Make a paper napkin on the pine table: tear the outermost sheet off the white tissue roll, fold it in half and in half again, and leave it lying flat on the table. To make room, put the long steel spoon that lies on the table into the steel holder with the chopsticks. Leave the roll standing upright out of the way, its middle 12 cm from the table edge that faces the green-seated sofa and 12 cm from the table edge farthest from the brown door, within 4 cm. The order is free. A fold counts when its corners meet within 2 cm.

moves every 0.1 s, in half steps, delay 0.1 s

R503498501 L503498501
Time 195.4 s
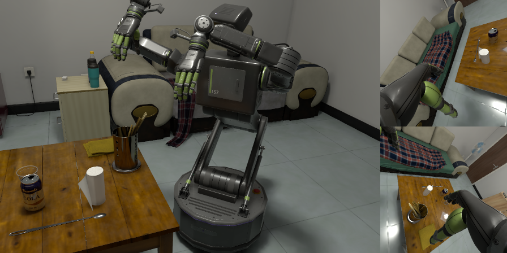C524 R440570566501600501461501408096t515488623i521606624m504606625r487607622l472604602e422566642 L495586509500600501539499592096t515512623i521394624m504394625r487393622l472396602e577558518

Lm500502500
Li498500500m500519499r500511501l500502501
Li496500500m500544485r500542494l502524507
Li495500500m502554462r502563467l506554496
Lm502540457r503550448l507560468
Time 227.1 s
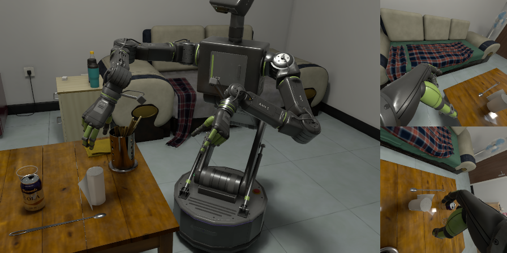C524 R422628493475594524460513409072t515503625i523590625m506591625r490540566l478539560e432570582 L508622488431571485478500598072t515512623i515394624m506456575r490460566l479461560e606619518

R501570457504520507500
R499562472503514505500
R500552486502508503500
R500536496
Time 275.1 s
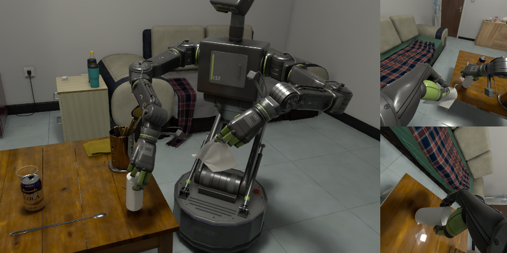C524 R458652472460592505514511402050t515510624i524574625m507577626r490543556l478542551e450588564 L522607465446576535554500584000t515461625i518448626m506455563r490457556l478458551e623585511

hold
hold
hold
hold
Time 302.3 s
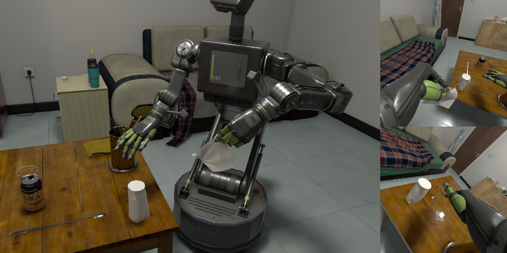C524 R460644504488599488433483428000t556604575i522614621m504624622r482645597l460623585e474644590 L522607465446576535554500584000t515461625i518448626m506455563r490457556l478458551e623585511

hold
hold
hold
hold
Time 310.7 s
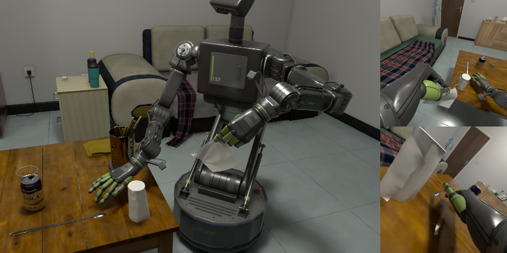C524 R437684488474593473435462434000t556604575i522614621m504624622r482645597l460623585e466645594 L522607465446576535554500584000t515461625i518448626m506455563r490457556l478458551e623586511

hold
hold
hold
hold
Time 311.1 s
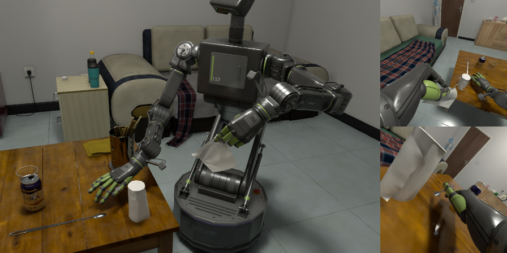C524 R437684488474593473435462434000t556604575i522614621m504624622r482645597l460623585e466645594 L522607465446576535554500584000t515461625i518448626m506455563r490457556l478458551e623586511

hold
hold
hold
hold
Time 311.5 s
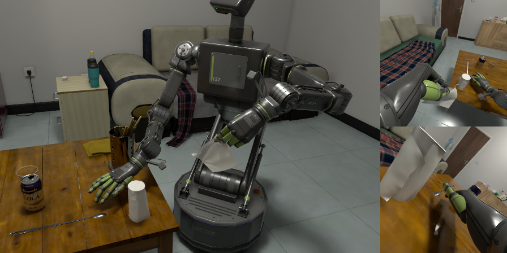C524 R437684488474593473435462434000t556604575i522614621m504624622r482645597l460623585e466645594 L522607465446576535554500584000t515461625i518448626m506455563r490457556l478458551e623586511

hold
hold
hold
hold
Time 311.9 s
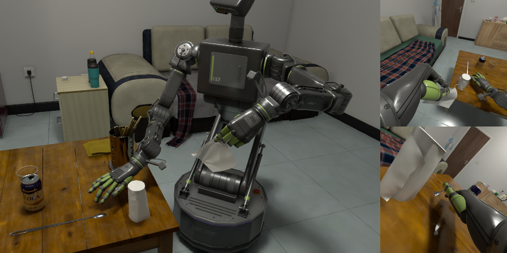C524 R437684488474593473435462434000t556604575i522614621m504624622r482645597l460623585e466645594 L522607465446576535554500584000t515461625i518448626m506455563r490457556l478458551e623586511

hold
hold
hold
hold
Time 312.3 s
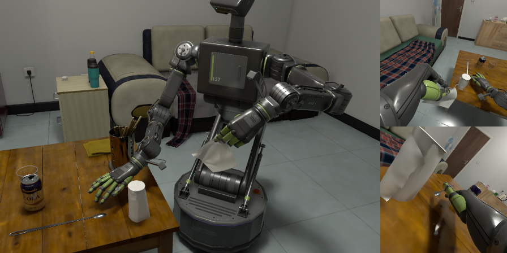C524 R437684488474593473435462434000t556604575i522614621m504624622r482645597l460623585e466645594 L522607465446576535554500584000t515461625i518448626m506455563r490457556l478458551e623586511

hold
hold
R498498497
R495500489
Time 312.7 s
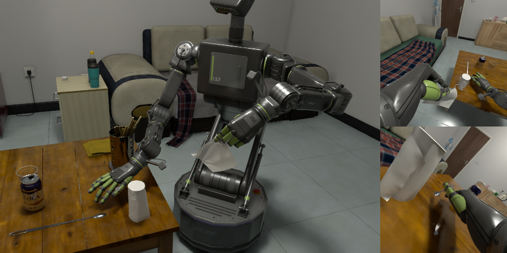C524 R437684488474593473435462434000t556604575i522614621m504624622r482645597l460623585e466645594 L522607465446576535554500584000t515461625i518448626m506455563r490457556l478458551e623586511

R492500479499498498500
R489502471499496498500
R486502466
R486504466500498500500
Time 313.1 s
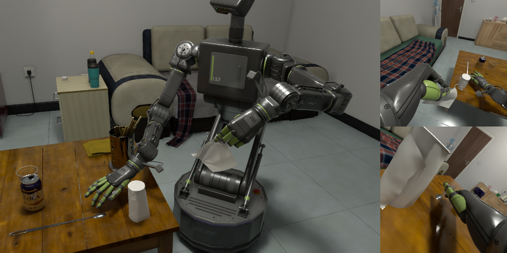C524 R435685482475593473436463433000t556604575i522614621m504624622r482645597l460623585e466643590 L522607465446576535554500584000t515461625i518448626m506455563r490457556l478458551e623586511

R485506472
R487508480498498501500
R491506489
R495504496
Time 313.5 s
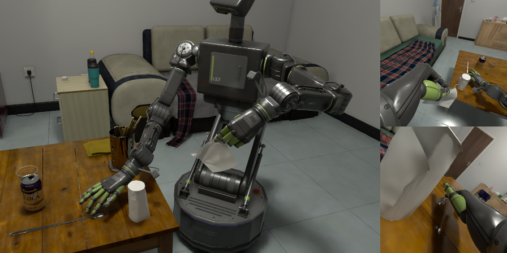C524 R432687476475593472437462432000t556604575i522614621m504624622r482645597l460623585e467638582 L522607465446576535554500584000t515461625i518448626m506455563r490457556l478458551e623586511

hold
hold
hold
R498498501
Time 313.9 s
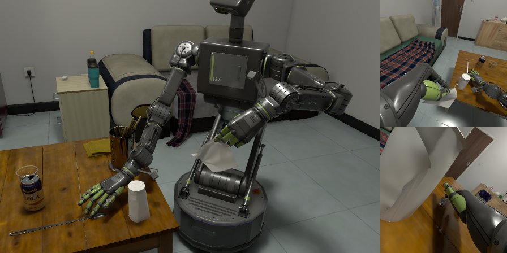C524 R431687476475593472437462432000t556604575i522614621m504624622r482645597l460623585e467637581 L522607465446576535554500584000t515461625i518448626m506455563r490457556l478458551e623586511

R498500501
R500504500
R501506502
R501508502
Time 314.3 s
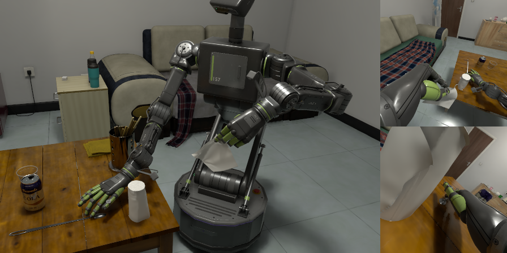C524 R431689476475593472437462432000t556604575i522614621m504624622r482645597l460623585e468637581 L522607465446576535554500584000t515461625i518448626m506455563r490457556l478458551e623586511

R499508503
R498508501i500502499
R499510503i500503498
R499498503500500500500i499505497m500499500
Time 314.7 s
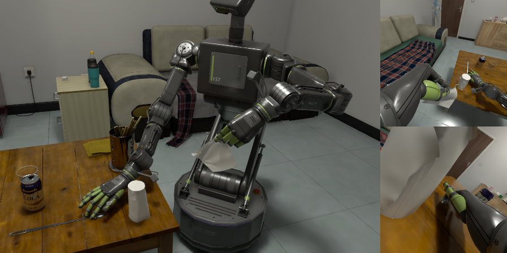C524 R431690476475592471437462432002t556604575i523616620m504625621r482645597l460623585e468637580 L522607465446576535554500584000t515461625i518448626m506455563r490457556l478458551e623586511

Ri499506497m501497501
Rm501496501
Ri500499500m501498501
Ri500495503m500498501
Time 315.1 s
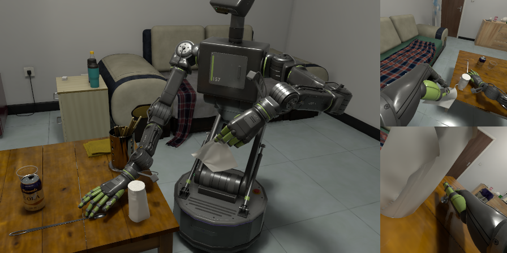C524 R431690476474592471437462432003t556604575i522622616m504623622r482645597l460623585e468637580 L522607465446576535554500584000t515461625i518448626m506455563r490457556l478458551e623586511

Rm500499501
Rm500500501
Ri501497501
Ri501496502m500501500
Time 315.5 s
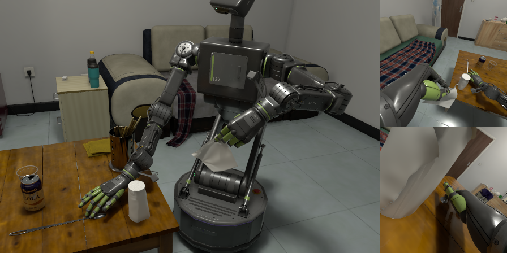C524 R431690476474592471437462432001t556604575i522617619m504623622r482645597l460623585e468637580 L522607465446576535554500584000t515461625i518448626m506455563r490457556l478458551e623586511

Ri501496502m500501499
Ri500496502m500501498
Rm500501498
Ri498496502m500500499
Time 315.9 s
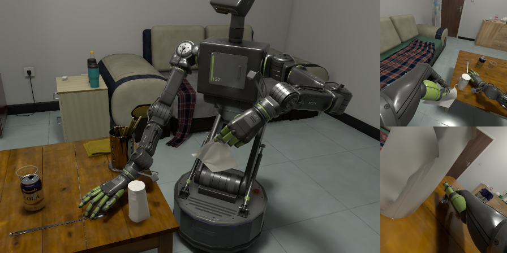C524 R431690476474592471437462432001t556604575i523615620m504624621r482645597l460623585e468637580 L522607465446576535554500584000t515461625i518448626m506455563r490457556l478458551e623586511

Rm500500501
Ri497497502
Ri497498501m500499501
Ri498500500
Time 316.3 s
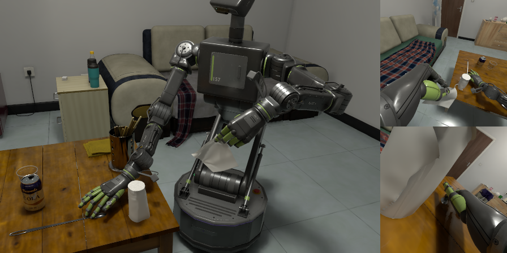C524 R431690476474592471437462432000t556604575i521614621m504624622r482645597l460623585e468637580 L522607465446576535554500584000t515461625i518448626m506455563r490457556l478458551e623586511

Ri499502499m501498500
Ri501505498m501498501
Ri502506497
Ri503505497m501497502
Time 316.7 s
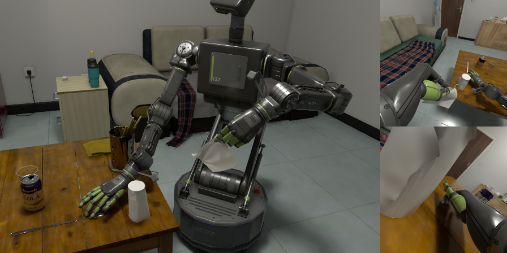C524 R431690476474592471437462432001t556604575i521617619m504624621r482645597l460623585e468637580 L522607465446576535554500584000t515461625i518448626m506455563r490457556l478458551e623586511

Ri501500500m500497502
Ri500497501m500496502
Ri499498501m499496502
Rm498496501
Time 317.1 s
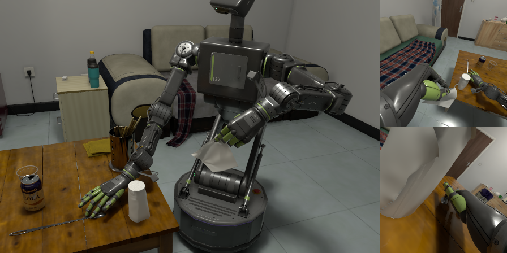C524 R431690476474592471437461432000t556604575i523615620m505623622r482645597l460623585e468637580 L522607465446576535554500584000t515461625i518448626m506455563r490457556l478458551e623586511

Ri499504498
Ri499506497m499497500
Ri499506497m501500499
Ri501500500m502501499
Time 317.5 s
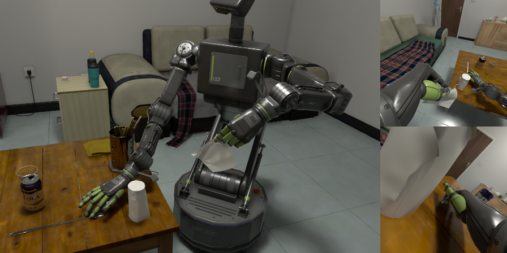C524 R431690476474592471437462432001t556604575i522619618m503622622r482645597l460623585e468637580 L522607465446576535554500584000t515461625i518448626m506455563r490457556l478458551e623586511

Ri501497502m504502500
Rm504502501
Rm503500502
Ri499496502m501500501
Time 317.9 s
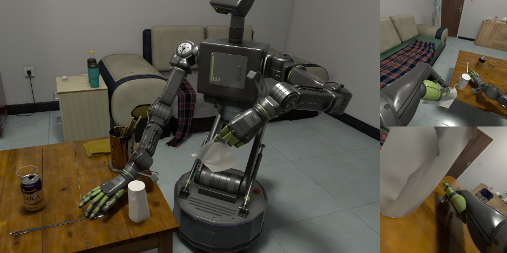C524 R431690476474592472437462432002t556604575i523617619m506624622r482645597l460623585e468637580 L522607465446576535554500584000t515461625i518448626m506455563r490457556l478458551e623586511

Rm499499501
Ri498499501m497498500
Ri498501499m496499499
Ri499502499m495502497
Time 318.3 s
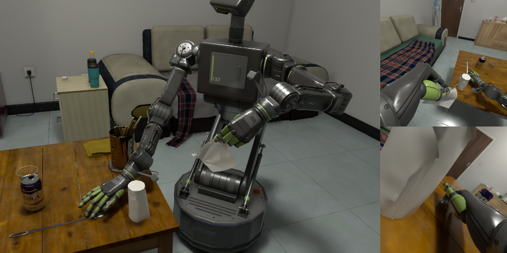C524 R431690476474592471437462432001t556604575i522616620m504623623r482645597l460623585e468637580 L522607465446576535554500584000t515461625i518448626m506455563r490457556l478458551e623586511

Ri500501500m497502497
Ri501499501m501501499
Ri502496502m503499501
Ri502494503m503499502
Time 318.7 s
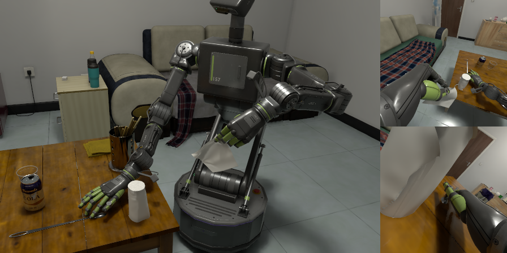C524 R431690476475592472437462432002t556604575i522618619m502625620r482645597l460623585e468637580 L522607465446576535554500584000t515461625i518448626m506455563r490457556l478458551e623586511

hold
Ri501501500
Ri500506497
Ri498506497
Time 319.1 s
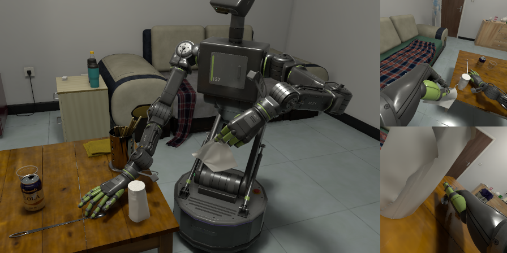C524 R431690476474592471437462433001t556604575i523615620m504624622r482645597l460623585e468637580 L522607465446576535554500584000t515461625i518448626m506455563r490457556l478458551e623586511

Ri497504497m501499500
Ri499499500
Ri501498501m501497501
hold
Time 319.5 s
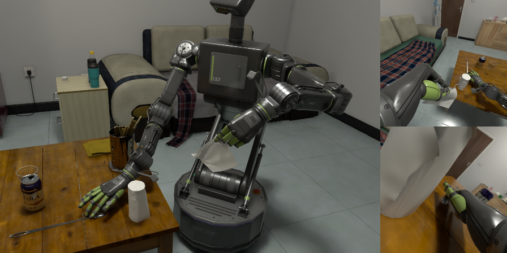C524 R431690476474592472437462432001t556604575i521616619m504624621r482645597l460623585e468637580 L522607465446576535554500584000t515461625i518448626m506455563r490457556l478458551e623586511

Ri502504498m501497502
R500498504502500499500i502506497
R503498508i501506497
R507500515i499499501m501498501
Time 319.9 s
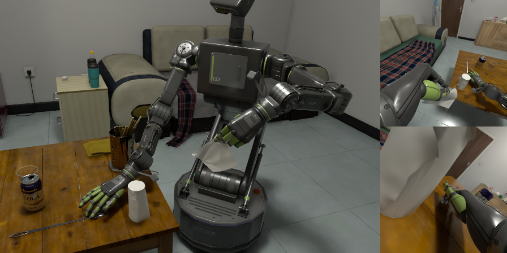C524 R431690476475593472437462432002t556604575i524620618m504623622r482645597l460623585e468637580 L522607465446576535554500584000t515461625i518448626m506455563r490457556l478458551e623586511

R514500522i499496502m500499500
R519500531m499500500
R523500540i499497502m498501499
R526502545i499500500
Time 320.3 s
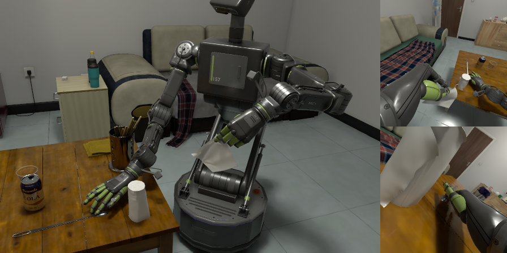C524 R435690481475592472437462432001t556604575i523617619m504623622r482645597l460623585e468641586 L522607465446576535554500584000t515461625i518448626m506455563r490457556l478458551e623586511

R527502547i498501499m500501499
R527502544i498499500m501500500
R529500543i499496502
R534500543i501493504
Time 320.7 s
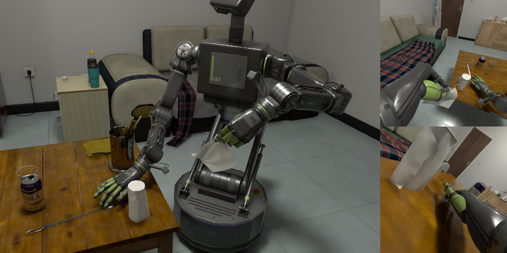C524 R441690491474592472437462432002t556604575i521619618m504624621r482645597l460623585e469648596 L522607465446576535554500584000t515461625i518448626m506455563r490457556l478458551e623586511

R539500544i502494503
R543502544i503494503
R546504544i503493503
R550506542i502495502
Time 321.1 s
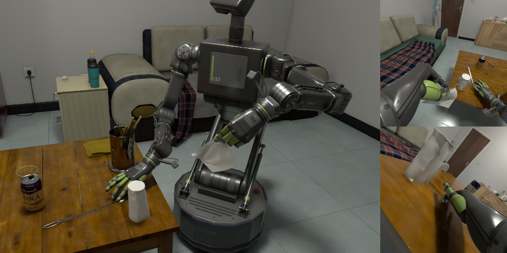C524 R449690500474592471437461433000t556604575i523615620m504623622r482645597l460623585e472652606 L522607465446576535554500584000t515461625i518448626m506455563r490457556l478458551e623586511

R550506542i501500500
R551506544i498506497
R552504543i496506497
R552500543i495506496
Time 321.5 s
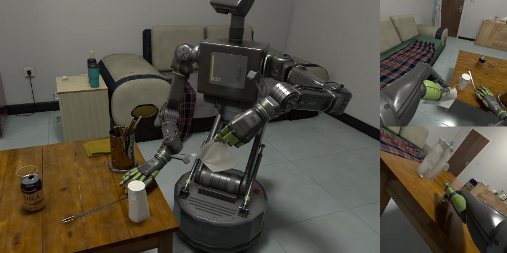C524 R460690509474592471437462432002t556604575i523619618m504623622r482645597l460623585e477656615 L522607465446576535554500584000t515461625i518448626m506455563r490457556l478458551e623586511

R550500542i496502498
R549500540i500498501
R546500537i503497502
R543502535i507497502m499499501
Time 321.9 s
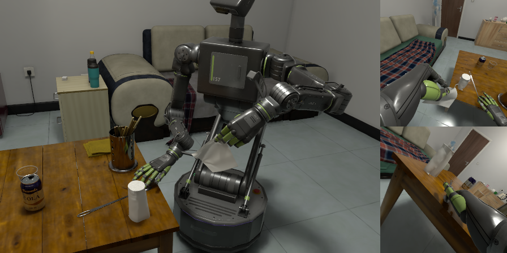C524 R471690518474592472437462432002t556604575i519619618m504624621r482645597l460623585e483658622 L522607465446576535554500584000t515461625i518448626m506455563r490457556l478458551e623586511

R535502534i508497502
R531502530i506495502
R524502523i502494503m501499500
R518502517i496492504
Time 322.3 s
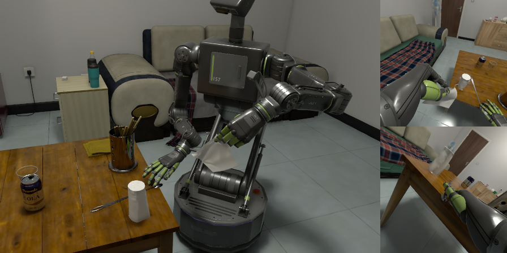C524 R479690524474592471437462432002t556604575i528618619m503624622r482645597l460623585e487659629 L522607465446576535554500584000t515461625i518448626m506455563r490457556l478458551e623586511

R513502513i491492504
R507502507i491490504
Ri491489504
R499506503
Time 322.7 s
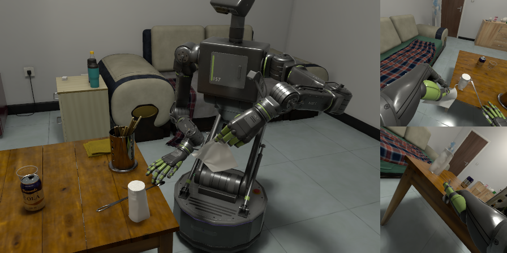C524 R481690526474592471437461432000t556604575i520615620m504623622r482645597l460623585e489659631 L522607465446576535554500584000t515461625i518448626m506455563r490457556l478458551e623586511

Ri498491504
Ri503493503
Ri508494503
Ri508495502
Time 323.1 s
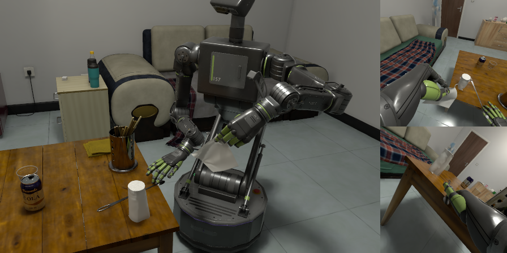C524 R481690526474592471438461432000t556604575i519614620m504623622r482645597l460623585e489659631 L522607465446576535554500584000t515461625i518448626m506455563r490457556l478458551e623586511

Ri508496502
Ri507497502
Ri504494503
R500504500i498494503
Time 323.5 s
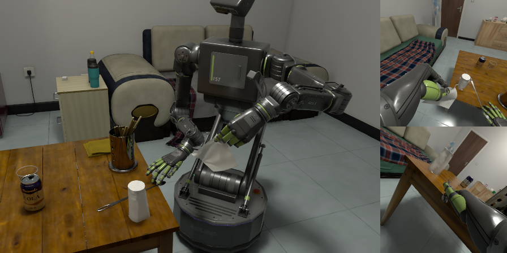C524 R481690526474592471437461433001t556604575i528616620m504623622r482645597l460623585e489659631 L522607465446576535554500584000t515461625i518448626m506455563r490457556l478458551e623586511

Ri492494503
Ri491495502
Ri491495502
Ri492496501
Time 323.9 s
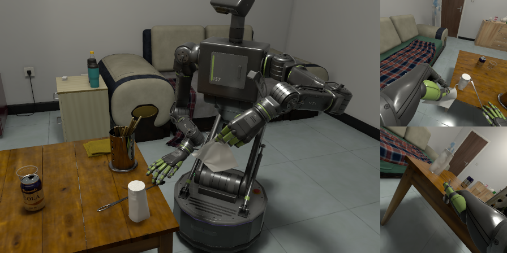C524 R482690526474592471437461432000t556604575i521616620m504623622r482645597l460623585e489659631 L523607465446576535554500584000t515461625i518448626m506455563r490457556l478458551e623586511

Ri495497501
Ri501501499
Ri507505498
Ri509505497
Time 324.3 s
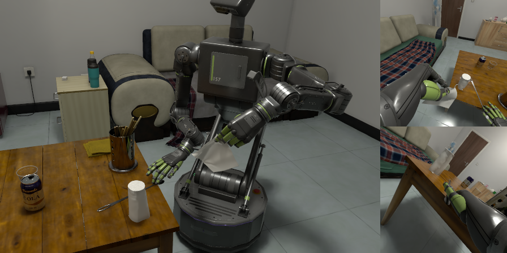C524 R482690526474592471438461432001t556604575i518616619m504623622r482645597l460623585e489659631 L523607465446576535554500584000t515461625i518448626m506455563r490457556l478458551e623586511

Ri509505497
Ri506502499m499500500
Ri499501500m498500501
Ri495499501m498499501
